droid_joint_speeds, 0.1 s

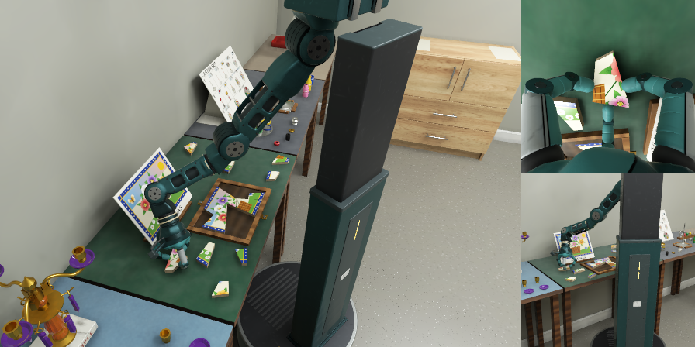R joints -65 33 33 39 -82 63, 199 412 11, 0 0 -100, 99 -16 0, 44, tips 0 -31 136, 26 15 136, -26 15 136. Torso joints 761. Base. Camera -512 751 952, 56 -55 -62, -69 -72 2

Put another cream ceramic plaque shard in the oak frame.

[0.00, -0.04, 0.08, -0.01, -0.04, 0.03, 0.80, 0.000, 0.020, -0.001, -0.010, -0.010, -0.010, 0.010, -0.010, -0.001, 0.109, 0.000, 0.000, 0.00]
